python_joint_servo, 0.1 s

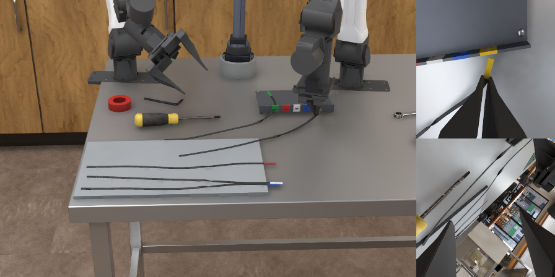R joints 27 -36 159 -1 62 29, 253 -93 81, 46 75 -47, -42 65 63, 75. L joints 23 4 122 53 90 8, 272 204 20, 1 -1 -100, 25 97 -1, 6. Camera 1754 105 754, -87 -9 -48, -10 99 -1
right.servo_j([0.466, -0.621, 2.768, -0.011, 1.085, 0.512])
right.gripper.move(0.075)
left.servo_j([0.394, 0.074, 2.125, 0.930, 1.566, 0.141])
left.gripper.move(0.006)

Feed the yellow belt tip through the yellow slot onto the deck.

left.servo_j([0.395, 0.075, 2.124, 0.938, 1.566, 0.142])
left.gripper.move(0.004)
